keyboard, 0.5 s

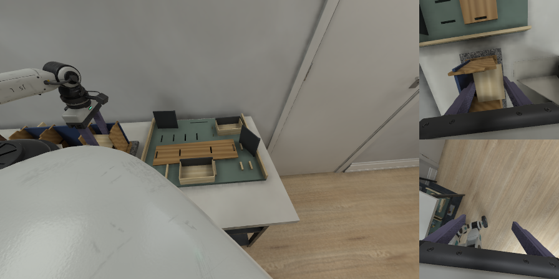R 455 240 -151, 0 100 0, 37 0 -93, 128. L -430 430 426, -8 100 -1, 9 0 -100, 75. Base. Head 43 45. Camera 1361, 0 71 71, 100 0 0

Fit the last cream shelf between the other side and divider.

L> a1 f20 s1 i1 l4 x10
